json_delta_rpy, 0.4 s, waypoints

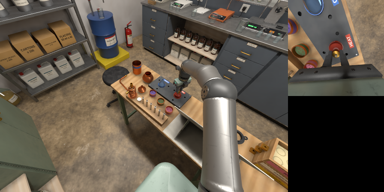R 569 429 83, 0 0 -100, 94 -34 0, 23. Base. Head 46 53. Camera -16 203 766, 42 43 -80, 71 -70 0

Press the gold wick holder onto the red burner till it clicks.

{"arm": {"position": {"x": -0.6, "y": -0.4, "z": -17.1}, "grip": 0.12}, "base": {"forward": 0.0, "left": -0.2, "turn_left": 0.0}}
